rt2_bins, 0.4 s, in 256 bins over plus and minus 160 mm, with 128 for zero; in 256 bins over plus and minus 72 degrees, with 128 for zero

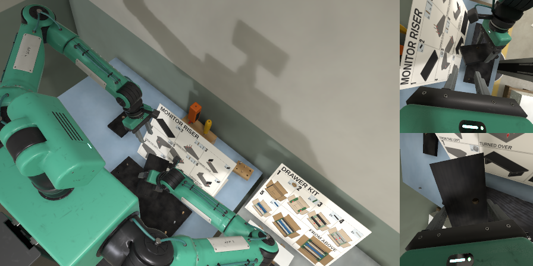R 349 -12 142, 0 50 -87, 45 -78 -44, 94. L 421 91 303, -1 -37 -93, -100 -5 2, 40. Base. Camera 14 -324 1378, 45 22 -86, 63 -77 14

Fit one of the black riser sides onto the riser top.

0 130 56 146 145 152 102 61 128 80 105 121 99 76 163 128 128 128
